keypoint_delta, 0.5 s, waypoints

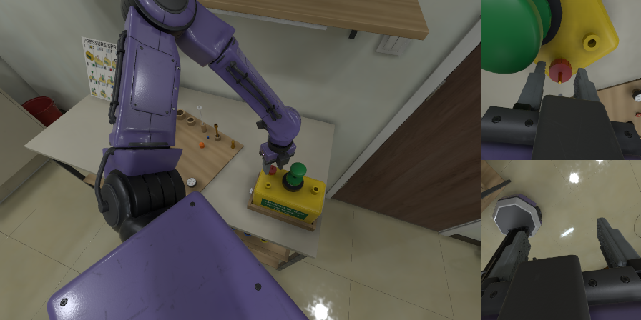R 652 281 -250, 0 100 0, 67 0 -74, 94. L 110 564 351, 0 100 1, -93 0 -36, 42. Base. Head 48 56. Camera 746, 0 83 56, 100 0 0

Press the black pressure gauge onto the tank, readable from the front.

R500500500 L500481501557500459445500539 B500500500
